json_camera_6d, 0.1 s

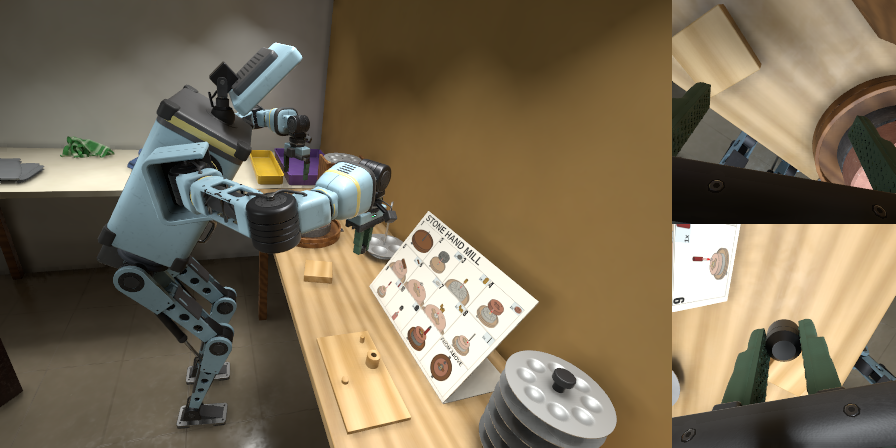R 69 64 967, -11 89 45, -67 27 -70, 24. L -173 -218 1517, -11 89 45, 74 38 -56, 110. Base. Camera 1476, 11 -89 -45
{"right": {"position": [0.069, 0.064, 0.967], "rotation": [0.739, 0.372, -0.562, -0.666, 0.271, -0.695], "gripper": 0.024}, "left": {"position": [-0.173, -0.218, 1.517], "rotation": [0.667, -0.274, 0.692, 0.737, 0.375, -0.562], "gripper": 0.110}, "base": [0.000, 0.000, 0.000]}

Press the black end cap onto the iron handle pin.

{"right": {"position": [0.057, 0.028, 1.014], "rotation": [0.739, 0.375, -0.560, -0.665, 0.270, -0.696], "gripper": 0.000}, "left": {"position": [-0.173, -0.218, 1.517], "rotation": [0.667, -0.274, 0.693, 0.737, 0.375, -0.562], "gripper": 0.110}, "base": [0.000, 0.000, 0.000]}
